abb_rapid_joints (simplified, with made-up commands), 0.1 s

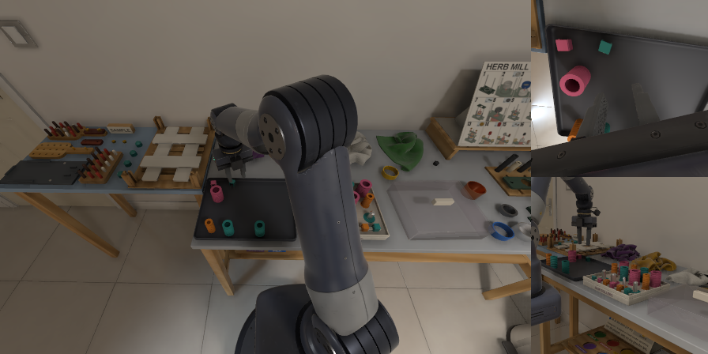R joints -30 39 76 0 65 7, 488 250 912, 0 -1 -100, 40 -92 1, 35. Torso joints 451. Base. Head 0 50. Camera 18 154 1472, 64 0 -77, 0 -100 0
MoveAbsJ [-30.4,39.1,76.5,-0.4,64.9,7.2], v10, fine, tool0;
g_MoveTo 35.4;
Set_torso [451.4];
Set_base [0.0,0.0,0.0];
Set_head [0.0,50.2];

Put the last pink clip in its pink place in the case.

MoveAbsJ [-33.5,44.6,67.4,-0.2,67.8,18.9], v400, fine, tool0;
Set_base [0.0,-0.2,0.0];
